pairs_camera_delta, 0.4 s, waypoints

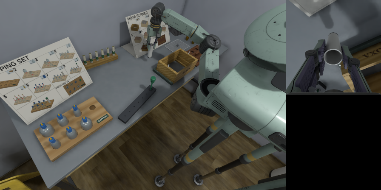R 60 -347 1088, -11 60 79, 96 -15 25, 30. Base. Camera 1610, 11 -61 -79

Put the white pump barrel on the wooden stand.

position x=-88 y=+89 z=-85 rotation rx=+0.0 ry=-4.4 rz=-5.8 grip=-6
